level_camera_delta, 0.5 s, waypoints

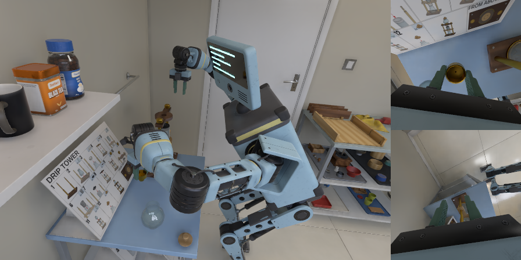R -60 403 1176, 0 100 1, 95 0 -30, 41. L -183 608 699, -10 99 7, 56 0 83, 44. Base. Camera 754, 4 48 88, 100 -7 0

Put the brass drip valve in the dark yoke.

R500499500 L542321558500500500484
